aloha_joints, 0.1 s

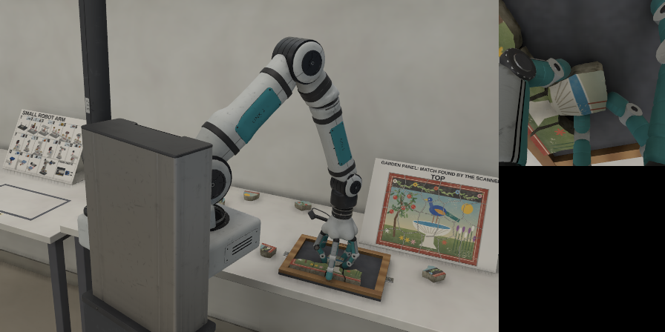R joints 21 39 114 0 26 35, 499 -164 33, 0 0 -100, 56 -83 0, 46, tips 0 -31 146, 89 -29 145, 19 26 146, -18 25 146, -98 -32 141. Torso joints 715. Base. Camera -648 -639 746, 77 55 -33, 59 -80 5
[0.361, 0.686, 1.997, 0.008, 0.458, 0.608, 0.29, 0.000, -0.031, 0.146, 0.089, -0.029, 0.145, 0.019, 0.026, 0.146, -0.018, 0.025, 0.146, -0.098, -0.032, 0.141, 0.715, 0.000, 0.000, 0.000]

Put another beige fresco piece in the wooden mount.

[0.362, 0.696, 1.994, 0.008, 0.449, 0.607, 0.20, 0.000, -0.023, 0.143, 0.089, -0.029, 0.145, 0.014, 0.020, 0.144, -0.014, 0.018, 0.143, -0.099, -0.032, 0.140, 0.715, 0.000, 0.000, 0.001]
